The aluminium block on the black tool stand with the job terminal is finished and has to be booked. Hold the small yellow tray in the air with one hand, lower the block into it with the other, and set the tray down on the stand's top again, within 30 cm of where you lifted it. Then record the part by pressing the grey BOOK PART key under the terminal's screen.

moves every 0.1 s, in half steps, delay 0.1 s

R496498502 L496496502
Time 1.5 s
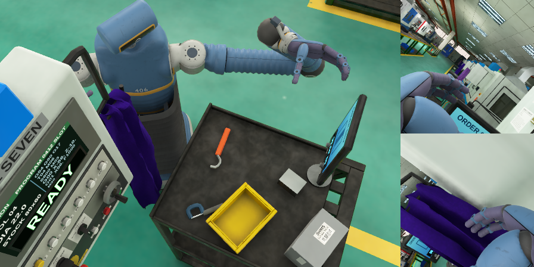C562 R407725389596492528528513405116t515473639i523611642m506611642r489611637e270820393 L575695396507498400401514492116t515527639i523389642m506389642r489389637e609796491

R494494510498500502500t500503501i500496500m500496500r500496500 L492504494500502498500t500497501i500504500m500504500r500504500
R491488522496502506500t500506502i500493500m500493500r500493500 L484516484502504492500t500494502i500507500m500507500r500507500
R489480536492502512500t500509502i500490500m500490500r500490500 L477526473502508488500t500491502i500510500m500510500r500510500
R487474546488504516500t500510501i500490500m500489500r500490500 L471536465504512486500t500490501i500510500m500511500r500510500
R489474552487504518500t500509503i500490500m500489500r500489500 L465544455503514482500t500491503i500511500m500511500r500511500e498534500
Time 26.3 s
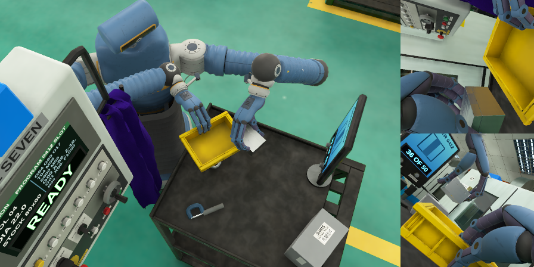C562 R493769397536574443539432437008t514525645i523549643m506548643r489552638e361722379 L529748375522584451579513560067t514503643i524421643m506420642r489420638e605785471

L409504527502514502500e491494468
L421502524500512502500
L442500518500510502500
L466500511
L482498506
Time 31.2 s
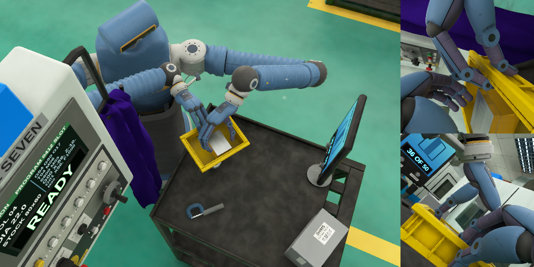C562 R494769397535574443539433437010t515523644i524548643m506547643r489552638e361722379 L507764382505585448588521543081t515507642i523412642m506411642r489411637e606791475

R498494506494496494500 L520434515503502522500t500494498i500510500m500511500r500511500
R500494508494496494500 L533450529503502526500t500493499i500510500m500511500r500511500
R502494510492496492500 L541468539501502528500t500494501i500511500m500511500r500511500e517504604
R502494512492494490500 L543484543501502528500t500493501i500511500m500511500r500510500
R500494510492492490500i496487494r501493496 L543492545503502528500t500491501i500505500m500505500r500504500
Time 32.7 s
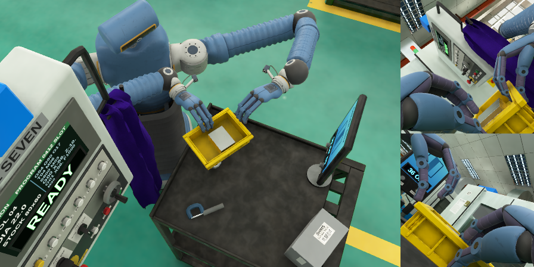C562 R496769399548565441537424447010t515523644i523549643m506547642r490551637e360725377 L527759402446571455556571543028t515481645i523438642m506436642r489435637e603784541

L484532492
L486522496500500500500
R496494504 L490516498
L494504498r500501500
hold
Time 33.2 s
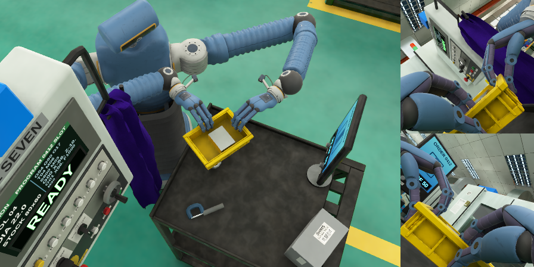C562 R496769400548565441537424447010t515523644i523549643m506547642r490551637e360724377 L524768400444569455555572543030t515481645i523436642m506436642r489435637e604787540

L496496502
hold
Rt502527499r500495498
hold
R496492504
R496490504
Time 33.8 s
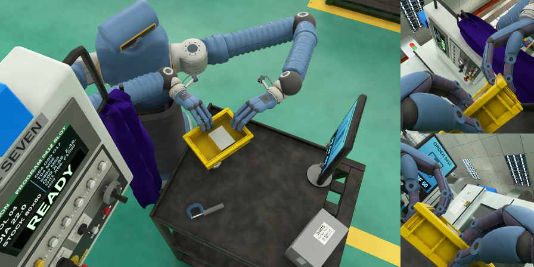C562 R496769399548565441537424447009t515524645i523548643m506547642r489551638e360724377 L524768399444570455555572543030t515481645i523436642m506436642r489435637e604787540

R496490504
hold
hold
L496490494498506496500t500499500i500501501m500503500r500502500
L494484488498512492500t500497500i500504501m500505500r500505500
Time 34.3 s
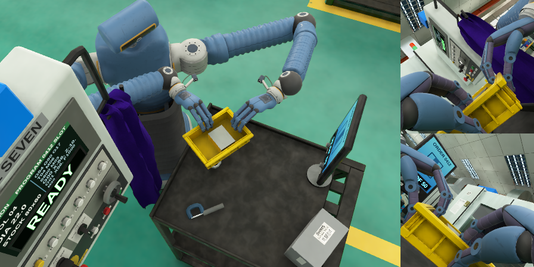C562 R496769400548565441537424447009t515524645i523548643m506547642r489551638e360724377 L524768399444570455555572543030t515481645i523436642m506436642r489435637e604787540

L494486490m500505500
Lt500501500i500506500m500505500r500505500
R496492504 L496494504500500498500i500506500m500505500r500505500
Li500506500m500505500r500505500
Lt500501500i500506500m500505500r500505500
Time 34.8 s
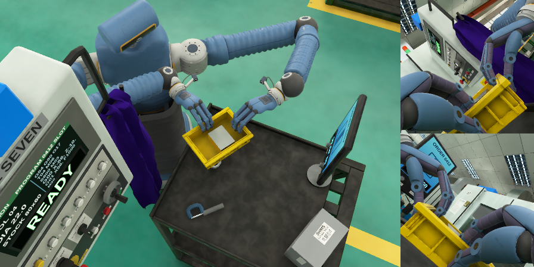C562 R496768400548565441537424447009t515524645i523548643m506547642r489550638e360724377 L524767398444571458560570539022t515481645i523444643m506444642r489443637e605787534

Li500506500m500505500r500505500
Lt500501500i500506500m500505500r500505500
Li500506500m500506500r500505500
Lt500501499i500505499m500506499r500499500
Lt500490500i499505497m500502498r500502499
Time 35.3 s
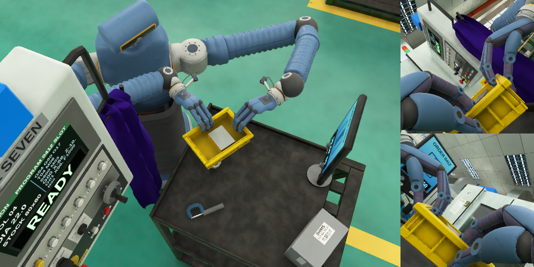C562 R496769400548565441537424447009t515524645i523548643m506547642r489550638e360724377 L524767398444572458560570539015t515483645i523453643m506452642r489450638e605787534

Lt501477500i497509494m499503497r500503498
Lt501468498i496513492m499505496
Rt501520499i498490496m500497499 Lt502471498r501504498
Rt500507500i499497499m500499500r500499499 Lt503471498i497516493m500509496r501505498
Rt500499500i499500500m500501500r500501500
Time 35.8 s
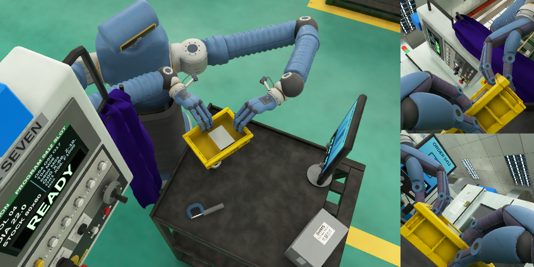C562 R496768399548565441537424447010t515523645i523549643m506547643r489550638e360724377 L524767398445572458560570539009t514477645i521453641m505453641r490449638e605787534

Ri500500499
Rt500500501i500500499m500501499r500501500
Rt500501500i500501499m500501499r500501500
Rt500499500i500503500m500503500r500503500
Rt500494500i500508500m500509500r500506499
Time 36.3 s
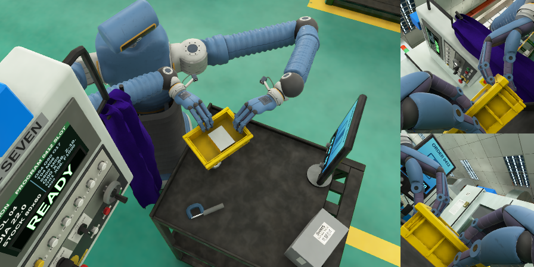C562 R496768400549564440536423447016t515520645i522551643m506549642r489553638e360724377 L524767398445572458560569540009t514477645i521453642m506454642r490449638e605787534

Rt500491499i500515499m500515499r500512499
Rt500493499i500512499
Rt500498499i500505500m500507500
Rt500502500
Rt500503500
Rt500503500m500499500
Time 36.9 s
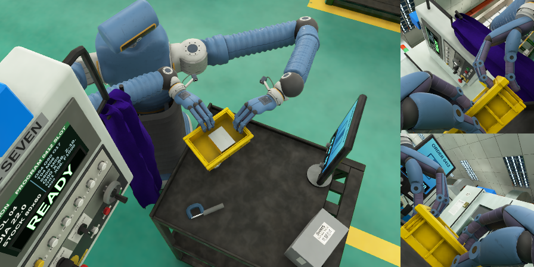C562 R496768400549564440536423448037t515513644i522564642m506565642r489565637e360724377 L524767398445573458561569540009t514478645i521453642m506454642r490450638e605787534

Rt500503500 Li498515493m499507496r500505497
Rt500503500i501500500
hold
R498498502t500502500
R498500502
hold
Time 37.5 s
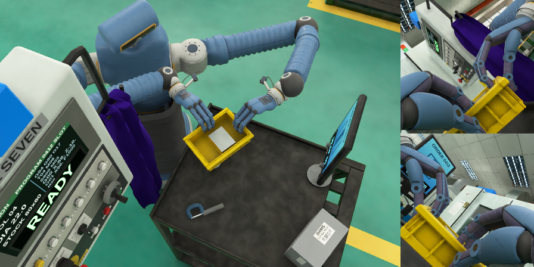C562 R496768400549564440536423448031t515518644i523564642m506564642r489565637e360724377 L524767398445573458561569540009t514478645i521453642m505454642r489450637e605787534

hold
hold
R494488506t500497500i500503500m500504500r501503500
R490474510t500493500i500507500m500507500r501507500
R483454518502500500500t500490499i500510500m500510500r500509500
R477438525504500502500t500490499i500509500m500509500r500509500 L498492502
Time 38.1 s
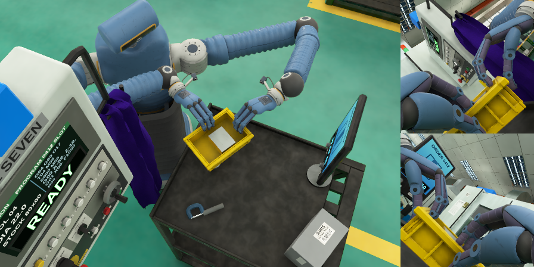C562 R496766400549564440536423448037t515516644i523567642m506567642r490568637e359723378 L524767398445573458561569540009t514478645i521453642m505454642r489450637e605787534

R467422529508498506500 L506494498496498504500
R459416531512498512500 L518496492496494504500
R459420531514500512500 L536500483496488506500t502471498i498514493
R465432527514500510500 L551504473496482506500
R477452519510498508500 L563508466494478508500
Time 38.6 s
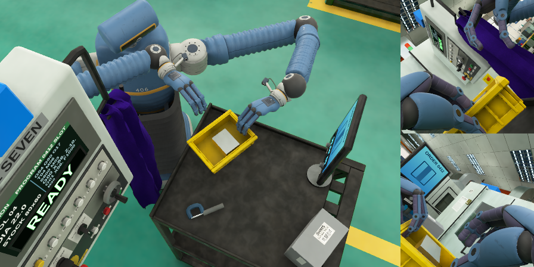C562 R487748408545572446541430442055t515506644i523576642m506576642r490577637e348714384 L528768395446571455558570542009t514478645i521453642m505454642r489450637e605787535

R484468510506500506500 L569512464494476508500
R490484506502500502500 L567520466494478506500
L557528470496480504500e498518512
L545542475498482504500
L533550481498486502500i498513494m501506496
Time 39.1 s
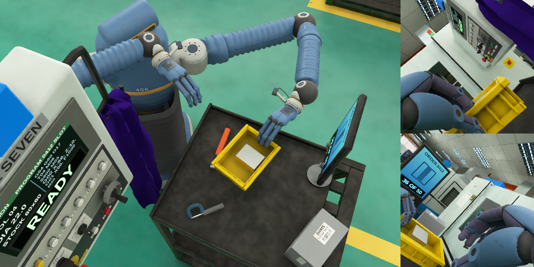C562 R483741410542576450545435438055t515506644i523576642m506576642r490577637e344712386 L546775385453568444545573551009t514478645i521453642m505454642r489450637e604788540

L520558489e498524508
L508554494500496500500
L502542498
L498526502
L496518504e500520504
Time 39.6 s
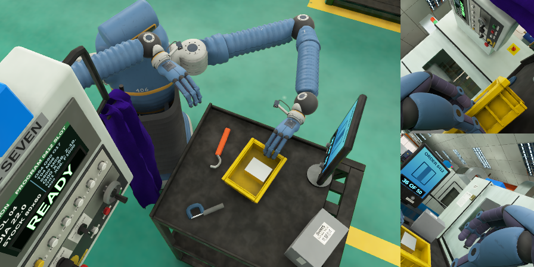C562 R484741410542576450544435438055t515506644i523576642m506576642r490577637e344712386 L552790381457569442541572555010t514478645i522453642m507454641r489450637e603791541

L496514502e500520498
L498512502e500516500
L498512502
L496500502
hold
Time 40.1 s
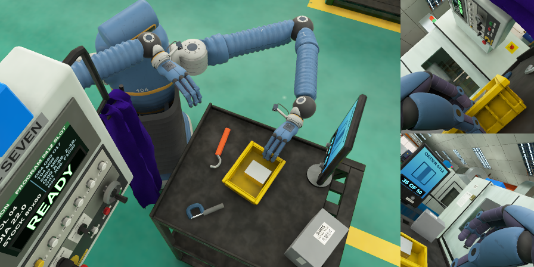C562 R484741410542576450544435438055t515506644i523576642m506576642r490577637e344712386 L552796381457569442541573555009t514478645i522453642m507454641r489450637e603794542

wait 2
Lt502479499i499509496m499505497r500504498
Lt501493500i500503499m500502499r500501499
Lt500501500i499500500m500499500r500499500
Li499500500
Lt500501500i499500499r500499500
L498496502t500502500i500500499m500499499
Lt500504500i500498499m500497499r500497499
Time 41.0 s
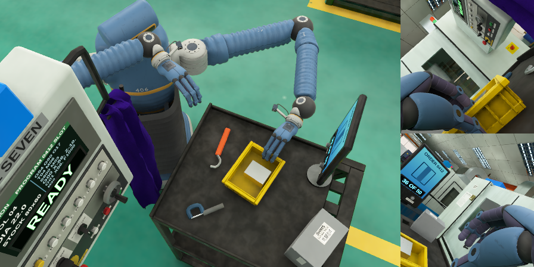C562 R483741410542576450544435438055t515506644i523576642m506576642r490577637e344712386 L552796381457568441541573555012t514478645i522451643m507452642r489448638e603794542

Lt500509500i500492500m500491500r500494499
Lt500511500i500487500m500487500r500488499
Lt500512499i501489500m500489500r500491500
Lt501513498i501495500m499495500r500496501
Lt501514497
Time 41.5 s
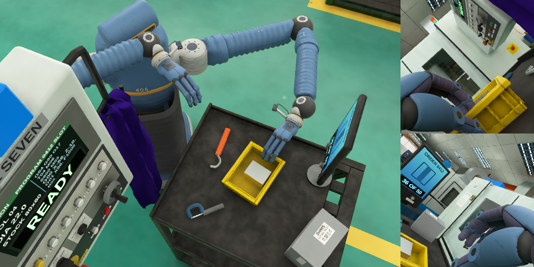C562 R483741410542576450544435438055t515506644i523576642m506576642r490577637e344712386 L552796381456568441541573554027t514480645i523438642m507438641r489436637e603794542

Lt501514497
Lt500515497
hold
L498498502t500520496i500496500m500496500r500496500
L500490506502500498500t500525495i500493500m500493500r500493500
L504476510t500525495
L511452520506500496500t500522495
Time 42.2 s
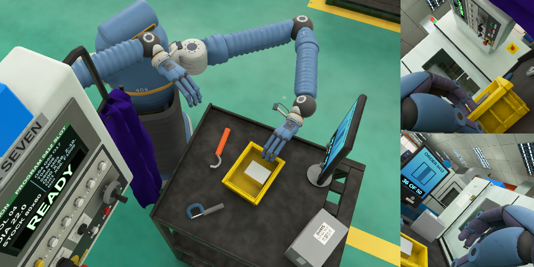C562 R484741410542576450544435438055t515506644i523576642m506576642r490577637e344712386 L552794382457569442541573555044t516492644i523433642m506433642r489432638e603794542

L515426528510498492500
L521408533516492490500t499495500
L525408535520486487500t499488502
L529424531520478487500t499487502
L529444523518470492500t500492501
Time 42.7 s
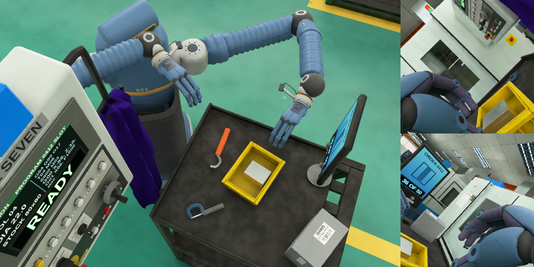C562 R483741410542576450544435438055t515506644i523576642m506576642r490577637e344712386 L559776389467579448542561567050t515496643i523431642m506431642r489430638e602788544

L525462519514466494500t500495500
L522472515510464494500t500496500
L518476513508464496500t500497500e489472522
L514478512506462496500t500498500e490476516
L512480510504462496500e489470518
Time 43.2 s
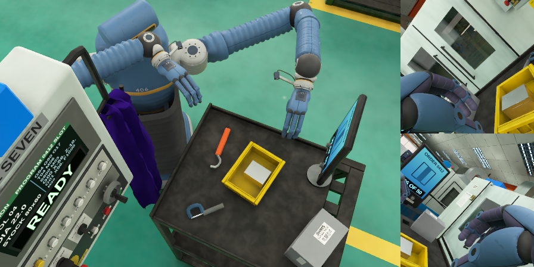C562 R484741410542576450544435438055t515506644i523576642m506576642r490577637e344712386 L567768394487586451521551583041t515487644i523431642m506431642r489430638e600780549

L510482510502462496500e488468516
L508484510500462494500
L506484508498462494500
L504486506496462496500
L500488504494464494500
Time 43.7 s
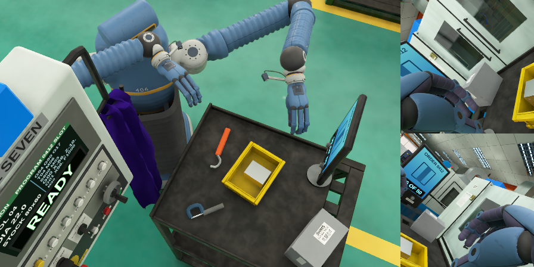C562 R483741410542576450544435438055t515506644i523576642m506576642r490577637e344712386 L571765395508587451492550586040t515486644i523431642m506431642r489430638e598773553

L498490504492464494500
L496490504492464494500
L494490502490464494500
L494490502488464492500
L492492500488464492500
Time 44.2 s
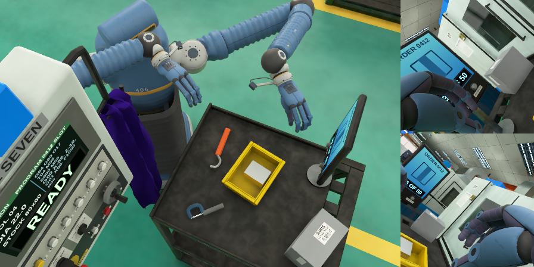C562 R483741410542576450544435438055t515506644i523576642m506576642r490577637e344712386 L572762396529582450467558575040t515486644i523431642m506431642r489430638e599771547

L490494500488464492500e528528427
L488496498486466492500e530540415
L488496498486466492500
L488496498488470492500
L488498498490476492500
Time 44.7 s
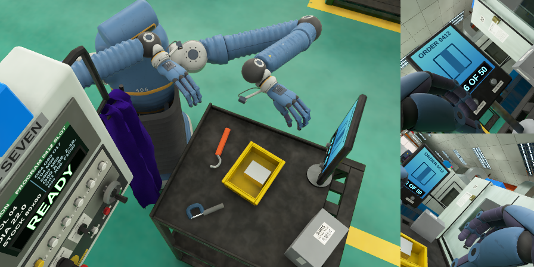C562 R484741410542576450544435438055t515506644i523576642m506576642r490577637e344712386 L572761396549573452450569553040t515486644i523431642m506431642r489430638e606779527

L490498498492482494500
L492496498494486496500
L494498500498492498500
hold
L496496502
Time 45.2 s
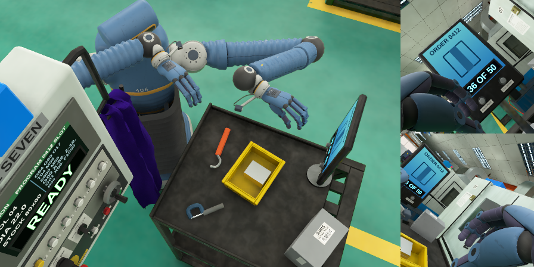C562 R483741410542576450544435438055t515506644i523576642m506576642r490577637e344712386 L571761395558568455446573542040t515486644i523431642m506431642r489430638e609791508

hold
hold
Lt518490501i501486502m500494503r500499500
Lt550466491i503455499m500470507r499484504
Lt562439471i504426482m500435501r497454502
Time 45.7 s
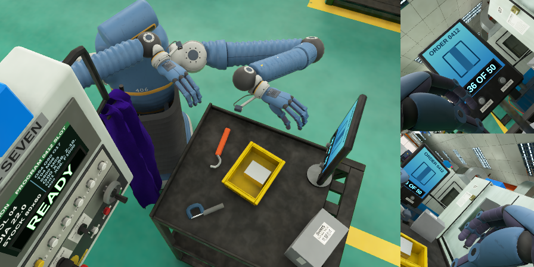C562 R483741410542576450544435438055t515506644i523576642m506576642r490577637e344712386 L571761395558568455447573542041t527481645i524422644m506427644r489429638e609791508

Lt540422451i502431471m499417481r495429489
Lt503429449i500460476m498439476r494430473
Lt488458468i500485488r495456473
Lt489484489i501494493m499488489r498488490
Lt500502503i501501501m500504503r500503502
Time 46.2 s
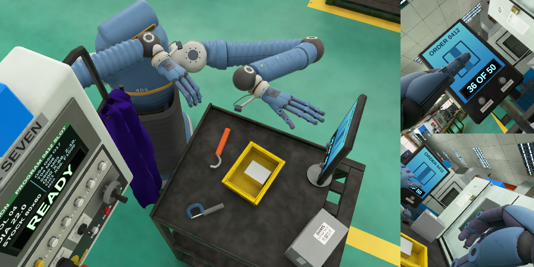C562 R483741410542576450544435438055t515506644i523576642m506576642r490577637e344712386 L571761395558568455447573542030t572385585i527343616m504336626r482341616e609791508

Lt493509513i502512511m500564524r502533521
Lt483515519i502531523m501624498r506599514
Lt470518516i502533522m501618444r509623462
Lt472516509i501524514m501566426r507586427
Lt484511504r503529436
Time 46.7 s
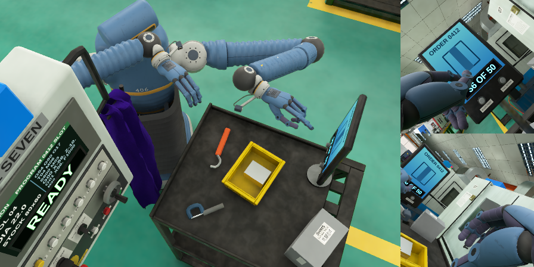C562 R483741410542576450544435438055t515506644i523576642m506576642r490577637e344712386 L571761395558568455447573542000t548402606i530374638m505467600r490464610e609791508

Lt494505502i500505502m500501486r500501475
Lt497502501m500499492r500499492
Lm500498494r500498495
L502504500t498500499r500499496
L508516496t500500498
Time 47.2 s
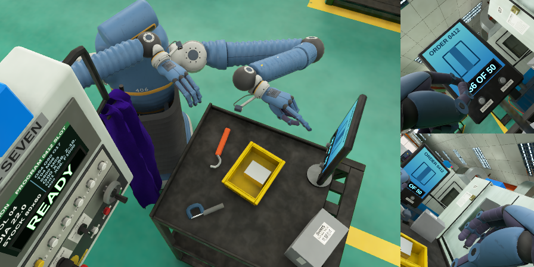C562 R483741410542576450544435438055t515506644i523576642m506576642r490577637e344712386 L571762395558568455447573542000t535410608i530382642m505470568r491471563e609791508

L520534491r500500499
L532548485
L540546483
L543534481
L536518483
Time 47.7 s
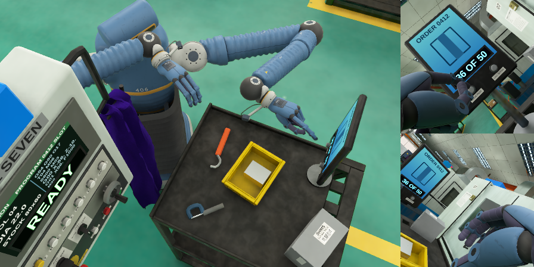C562 R483741411542576450544435438055t515506644i523576642m506576642r490577637e344712386 L579772391558568455447573542000t535410606i530382642m505469568r491471561e607782521

L524504487498500500500
L516496492
L514494496
L512494496
L510496496
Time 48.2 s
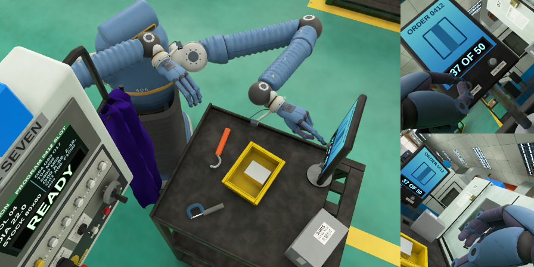C562 R484741410542576450544435438055t515506644i523576642m506576642r490577637e344712386 L586774388558568455447573542000t535410606i530382642m505469568r491471561e606778526

Li500499500
hold
Li499496499
hold
L500498500i499495498
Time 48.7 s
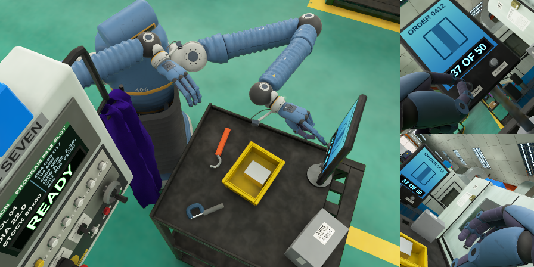C562 R483741411542576450544435438055t515506644i523576642m506576642r490577637e344712386 L586774388558567454448574541000t535410606i530384643m505469568r491471561e606777527

L492498504
L478498509i499495498
L453490519
L431482526i500499500
L426464518i501502501
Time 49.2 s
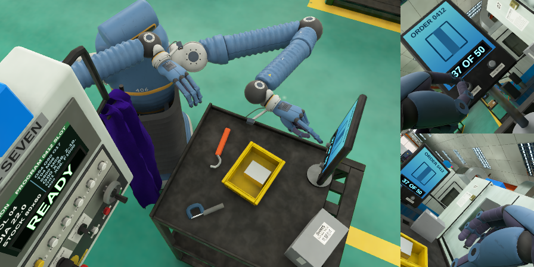C562 R484741410542576450544435438055t515506644i523576642m506576642r490577637e344712386 L580774390558568454447574542000t535410606i529379641m505469568r491471561e607779524

L436450508
L456454503
L472468503
hold
hold
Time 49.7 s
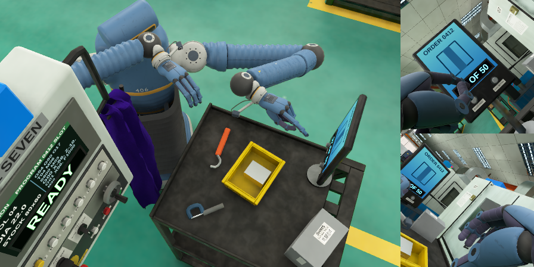C562 R484741410542576450545435438055t515506644i523576642m506576642r490577637e344712386 L568765392558568455446573542000t535410606i530381642m505469568r491471561e609796502

L496494502
hold
hold
Lt499508511i499502501m500501505r500500501
L496496502t497535530i497504501m500500526r500505513
